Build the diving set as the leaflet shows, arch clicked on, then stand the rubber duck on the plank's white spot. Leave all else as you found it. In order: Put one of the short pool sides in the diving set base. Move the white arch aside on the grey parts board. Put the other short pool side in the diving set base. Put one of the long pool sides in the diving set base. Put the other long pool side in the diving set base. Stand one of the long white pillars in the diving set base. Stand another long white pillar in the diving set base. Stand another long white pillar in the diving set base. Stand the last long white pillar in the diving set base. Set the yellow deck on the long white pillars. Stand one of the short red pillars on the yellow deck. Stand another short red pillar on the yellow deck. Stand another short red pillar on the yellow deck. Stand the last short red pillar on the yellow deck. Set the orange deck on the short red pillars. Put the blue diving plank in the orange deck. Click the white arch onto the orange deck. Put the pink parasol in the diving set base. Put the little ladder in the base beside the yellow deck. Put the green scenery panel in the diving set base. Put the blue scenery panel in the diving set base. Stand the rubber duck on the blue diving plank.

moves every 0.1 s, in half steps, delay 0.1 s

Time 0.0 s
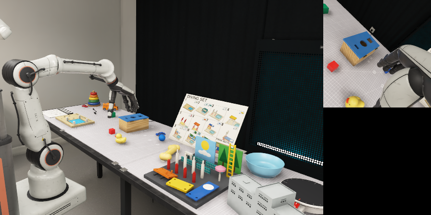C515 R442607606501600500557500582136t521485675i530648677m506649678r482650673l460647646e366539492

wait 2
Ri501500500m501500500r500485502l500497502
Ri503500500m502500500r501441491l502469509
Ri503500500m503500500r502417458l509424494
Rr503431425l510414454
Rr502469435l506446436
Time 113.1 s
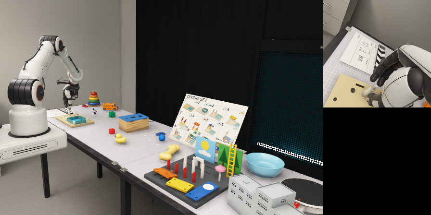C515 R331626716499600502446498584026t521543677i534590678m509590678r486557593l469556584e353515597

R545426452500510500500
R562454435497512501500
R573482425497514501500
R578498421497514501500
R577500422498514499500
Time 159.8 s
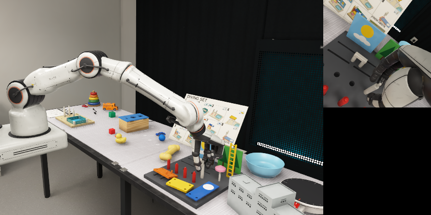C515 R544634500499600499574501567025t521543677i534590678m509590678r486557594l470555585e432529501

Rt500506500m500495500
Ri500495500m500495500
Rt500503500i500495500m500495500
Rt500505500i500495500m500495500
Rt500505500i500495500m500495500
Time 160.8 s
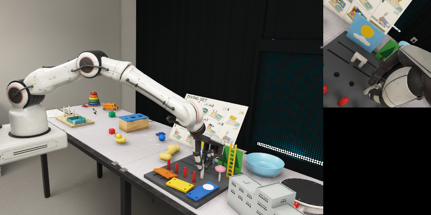C515 R544634500500600499574501567005t521553677i534579678m509579678r486557594l470555584e432529501

R497474501m500497499r500500496l501501496
R498466499t500506499r500500496l501501496
R497472501r500500496
R497480501r500501496l500501497
hold
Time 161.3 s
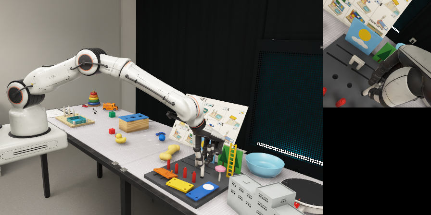C515 R544628499500600499574501567003t522554677i534579679m509578678r486557587l470556578e431527501

hold
Rt499506498r500502498l500501499
R498494499
R498480499
R496460502
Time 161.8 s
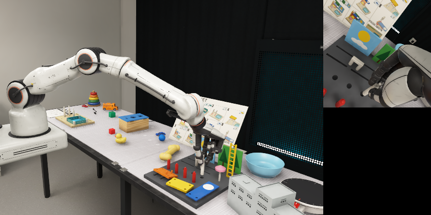C515 R544627499499600499574501567003t521554677i534579679m509578678r486559583l469558575e430526501

R486436512500498500500
R471426525500494500500
R449446546500490500500
R428474566502486501500
R420494576501486503500
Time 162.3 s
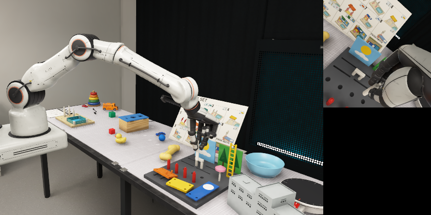C515 R536613507501600499570500571003t521554677i534579679m509578678r486559583l469558575e424514504

R417498576501486503500
R417498576501484503500
R416498578501484503500
R420498576502484501500
R417498576502484501500
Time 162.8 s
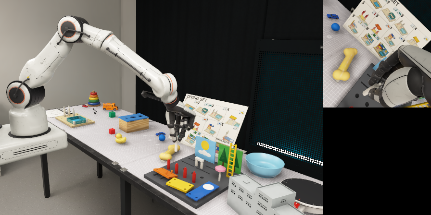C515 R514613528500600499560501580003t521554677i534579679m509578678r486559583l469558575e411498513

R417498576501484503500
R419500577501484503500
R420500576502484504500
R418498575502484504500
R417498576501484503500
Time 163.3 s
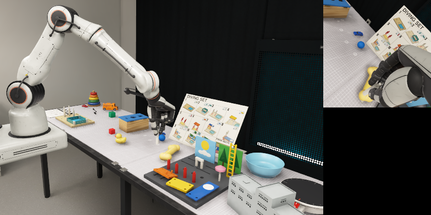C515 R492613549500600499547501588003t521554677i534579679m509578678r486559583l469558575e399488521

R416498578501482503500
R420498576503484502500
R420500576503484502500
R419500577501484503500
R420498576501484503500
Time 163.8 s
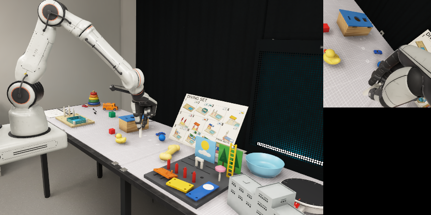C515 R470613570500600499533501594003t521554677i534579679m509578678r486559583l469558575e387482527

R420498576503484502500
R418498575503484502500
R417500576502484501500
R420498576502484501500
R417498576503482502500
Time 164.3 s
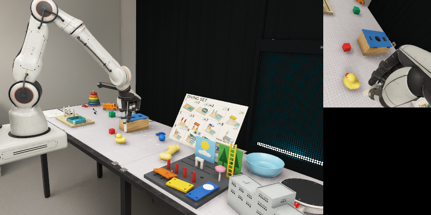C515 R448613590500600499519501598003t521554677i534579679m509578678r486559583l469558575e377479531

R417498576503482502500
R421498574502484501500
R417498576503484502500
R420498576503484502500
R421498574503484502500
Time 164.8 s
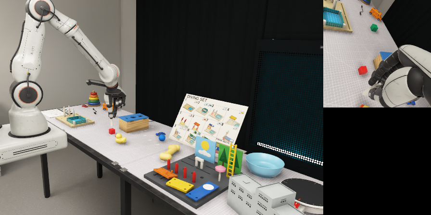C515 R426613612500600499503501600003t521554677i534579679m509578678r486559583l469558575e370478535

R421498574503484502500
R418498575503484502500
R420496576503484502500
R420496576503484502500
R420498576503484502500
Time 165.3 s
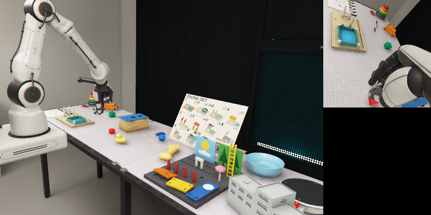C515 R404613632499600499487501599003t521554677i534579679m509578678r486559583l469558575e367478540

R420498576503486502500
R418498575503486502500
R417496576503484502500
R420496576503484502500
R420496576503484502500
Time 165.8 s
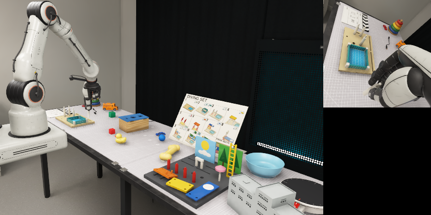C515 R382613653499600499473501596003t521554677i534579679m509578678r486559583l469558575e366481551

R420496576503484502500
R420496576503486502500
R422498572503486502500
R421498574503486502500
R423496575503486502500
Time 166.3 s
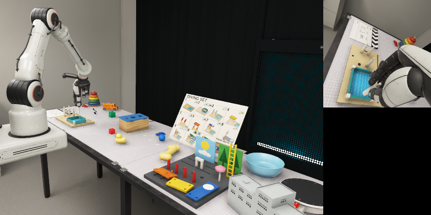C515 R360613674499600498459501591003t521554677i534579679m509578678r486559583l469558575e362486564

R423496575503486502500
R425500571503486502500
R430506566503488502500
R447522550503490502500
R467536532503494502500
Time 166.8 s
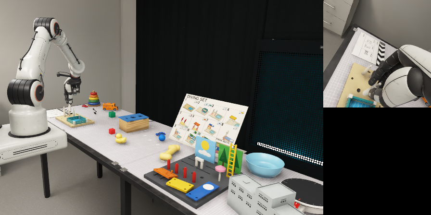C515 R340614694499600498448501585003t521554677i534579679m509578678r486559583l469558575e357495579

R484548516503498502500
R493552508
R501546503
R503534499
R501518498
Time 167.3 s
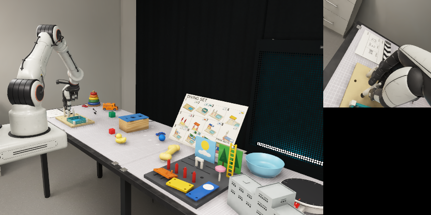C515 R337627697498600499446500584003t521554677i534579679m509578678r486559583l469558575e356503588

hold
R501498498
hold
hold
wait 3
R501496494
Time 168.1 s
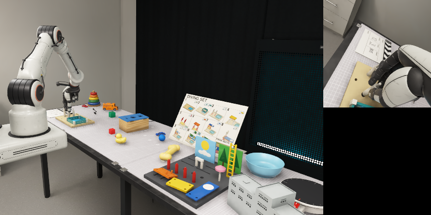C515 R337629697498600499446499584003t521554677i534579679m509578678r486559583l469558575e356504589

hold
Rt499505498i499495498r499501499
hold
hold
R499500497501500498500
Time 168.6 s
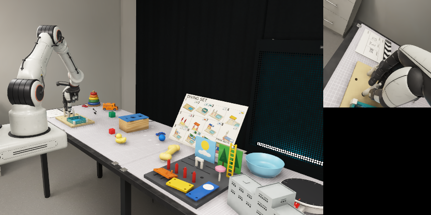C515 R337629697498600499446499584003t521554676i534578678m509578678r486560583l469558575e356504588

R499504497504500498500
R499504497
R499502497
R499502497
R499504497
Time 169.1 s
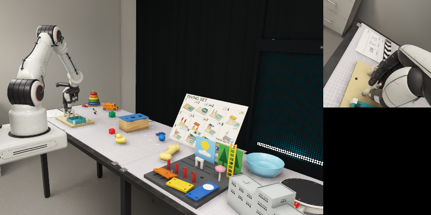C515 R337630697499600501446499584003t520553676i534578678m509578678r485560583l469558575e356504588

R499504497
R501504498
R501502498
hold
R499498497
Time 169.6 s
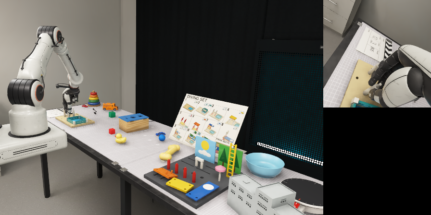C515 R337632697499600501446499584003t520553676i534578678m509578678r485560583l469558575e356505589

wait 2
R499502497
R499506497
R501506498
R501506498t500504499i499497499
Rt500501500i500499500m500499500
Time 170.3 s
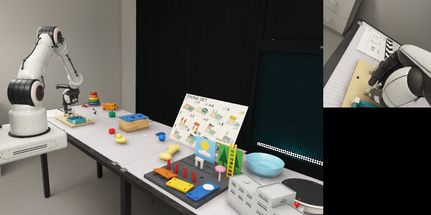C515 R337633697499600501446499584003t520553676i534578678m509578678r485560583l469558575e356505590

Rt500499500i500501500m500501500
Rt500499500i500501500m500502500
Rt500498500i500502500m500503500
Rt500498500i500503500m500503500
Rt500495500i500506500m500507500r500499502l500499501
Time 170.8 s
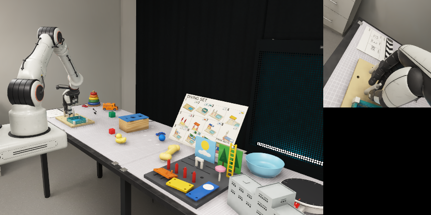C515 R337634697499600501446499584007t520551677i534580678m509580678r485560583l469558575e356506590

Rt501492500i500509500m500510500r500500504l501498504
Rm500508500r500501505l501498504
Rr500501505l501498504
Rr500500503l501498504
Ri500501500r500500503l500500502
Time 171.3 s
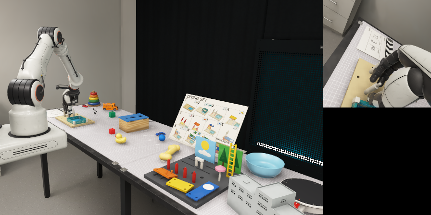C515 R337634697499600501446499584025t521543677i534589678m509590678r486560588l470556580e356506590

Rr500499502l501500502
Rr500499502l500500502
Rl501500502
Rr500499501
Rr500499501
R499496497r500499501
R499480497r500499501
R500460496r500499501
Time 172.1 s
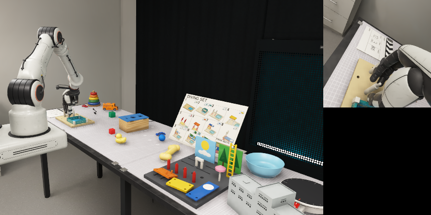C515 R337634697499600501446499584026t521543677i534590678m509590678r486558593l470555584e356506590

R503432495
R508414491
R527412474500504500500
R549428453498508499500t500498500i500502500m500502500
R566460437498510499500t500492500i500508500m500508500
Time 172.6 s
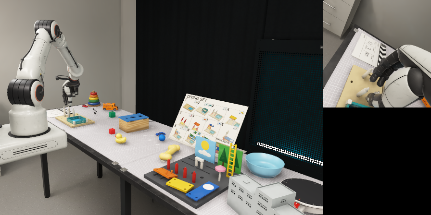C515 R339616694499600502447498585026t521543677i534590678m509590678r486557594l470555584e356496581

R575488429497512501500t500487500i500513500m500513500
R583502424497514501500t500483500i500516500m500516500
R580504424498514499500t500484500i500515500m500515500
R581506423498512499500
R580506424498512499500
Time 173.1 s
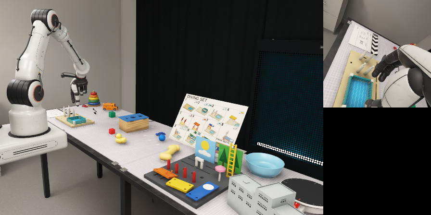C515 R360612676499600502458498591063t521525677i534609678m509609678r486557594l470555584e362486565

R581506423498514499500
R579506422497514498500
R581508420497512498500
R578508421498512499500
R577508418498514499500
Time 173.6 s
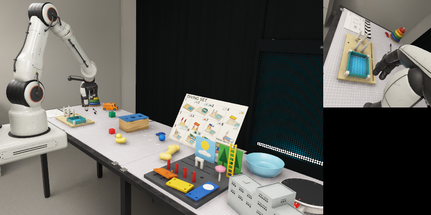C515 R381613655500600503470497595072t521520677i534613678m509613678r486557594l470555584e366481553

R576506420497514498500
R578506416497514498500
R578506416498514499500
R575508417497514501500
R574508416496512500500
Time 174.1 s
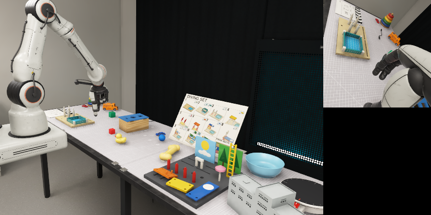C515 R402614634500600503482497598072t521519677i534613678m509613678r486557594l470555584e368479542

R574508416497512498500
R575506414497514498500
R574506416497514498500
R572508415497514498500
R572508415497514501500
